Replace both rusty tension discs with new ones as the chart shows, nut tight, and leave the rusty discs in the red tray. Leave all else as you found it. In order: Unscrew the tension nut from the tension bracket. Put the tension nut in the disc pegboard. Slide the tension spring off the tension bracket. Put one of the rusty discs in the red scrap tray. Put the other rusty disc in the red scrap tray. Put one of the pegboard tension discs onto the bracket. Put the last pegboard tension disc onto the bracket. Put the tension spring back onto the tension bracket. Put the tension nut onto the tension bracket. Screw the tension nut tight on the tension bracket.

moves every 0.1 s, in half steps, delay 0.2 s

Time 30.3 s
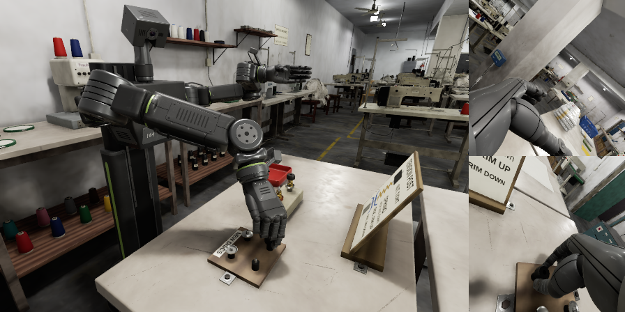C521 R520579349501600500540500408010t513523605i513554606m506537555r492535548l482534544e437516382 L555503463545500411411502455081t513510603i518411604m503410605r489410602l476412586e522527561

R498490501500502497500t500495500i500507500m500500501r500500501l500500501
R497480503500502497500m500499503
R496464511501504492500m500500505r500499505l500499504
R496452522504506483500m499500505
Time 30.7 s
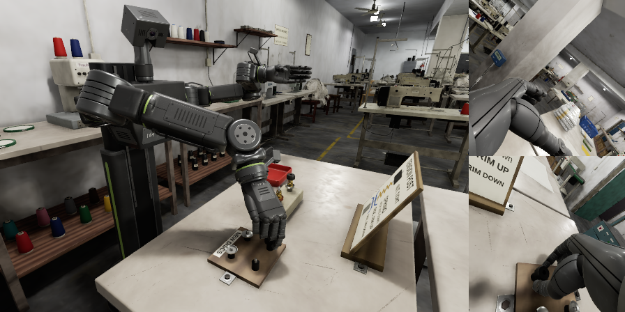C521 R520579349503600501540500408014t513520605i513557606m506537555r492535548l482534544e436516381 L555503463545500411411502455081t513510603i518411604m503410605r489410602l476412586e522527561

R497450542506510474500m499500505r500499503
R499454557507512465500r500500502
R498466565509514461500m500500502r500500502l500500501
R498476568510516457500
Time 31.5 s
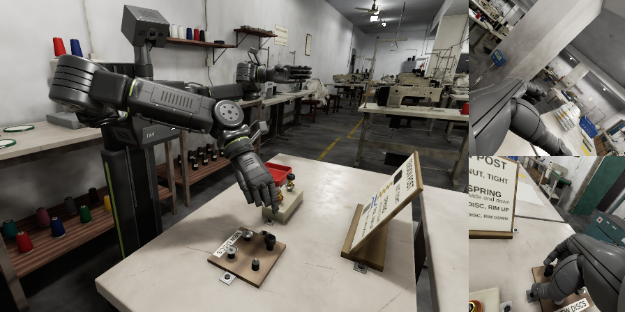C521 R521567363535594505527495404020t513517605i513562606m505536562r492534555l482533549e426509378 L555503463545500411411502455081t513510603i518411604m503410605r489410602l476412586e522527561

R509508574512514458500e510516499
R515516572510514462500
R520524554508510472500
R524528534504506480500
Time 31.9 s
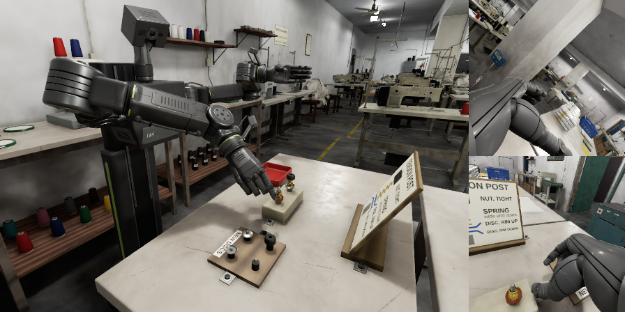C521 R523566375557582505517494402020t513517605i513562606m505536562r492534556l482533550e424511376 L555503463545500411411502455081t513510603i518411604m503410605r489410602l476412586e522527561

R522528516
R517522507502502496500
hold
R503504500
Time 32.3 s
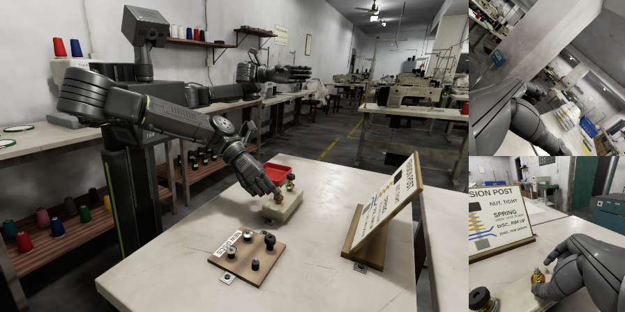C521 R528571382568573505512496401020t513517605i513562606m505536562r492534556l482533550e429515377 L555503463545500411411502455081t513510603i518411604m503410605r489410602l476412586e522527561

hold
hold
Rt500503500i500495500
R500498500t500505500i500493500
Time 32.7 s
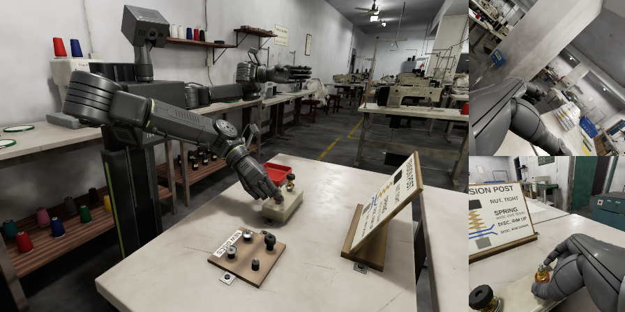C521 R529572383568573505511496401020t513517605i513562606m505536562r492534556l482533550e431516378 L555503463545500411411502455081t513510603i518411604m503410605r489410602l476412586e522527561

hold
Rt500505500i500493500
Rt499504500i500493500
Rt500504500i501493500
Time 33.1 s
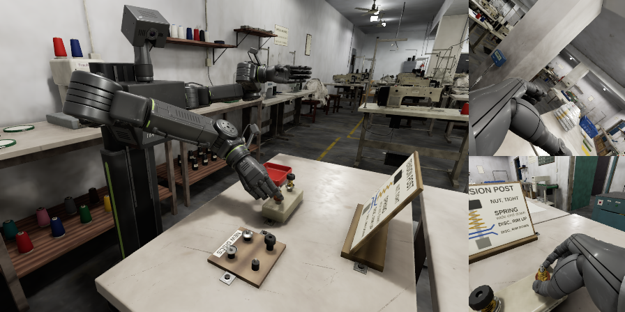C521 R529572382568573505511496401012t513521605i513556606m505536562r492534556l482533550e431516378 L555503463545500411411502455081t513510603i518411604m503410605r489410602l476412586e522527561

Rt500504500i501492499
Rt500505500i501493499
Rt500505500i500498499
Rt500503499i501495498l500500499
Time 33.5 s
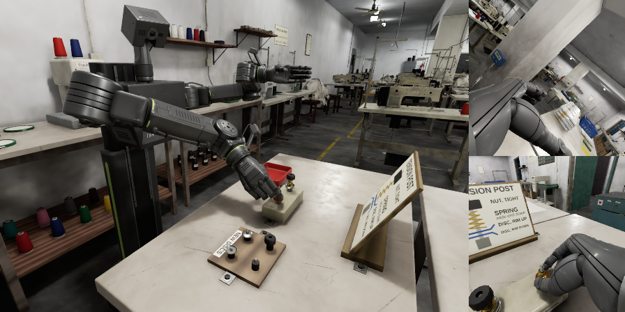C521 R529572382568573505511496401005t513526605i513549606m505536562r492534556l482533550e431516378 L555503463545500411411502455081t513510603i518411604m503410605r489410602l476412586e522528561

R498492501t500504498i501493498m500500498r500500498l500500498
R498480501m500500497
R498466501r500500497l500500498
R497458503m500500498l500500498
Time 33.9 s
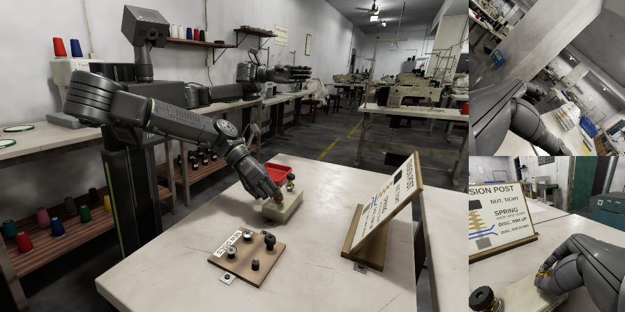C521 R529572382568573505511496401004t513526604i514549606m505536561r492534555l482533549e431516378 L555503463545500411411502455081t513510603i518411604m503410605r489410602l476412586e522528561

R497458503
R497464503i501494498m500500498r500501498
R498474501
Rl500500499
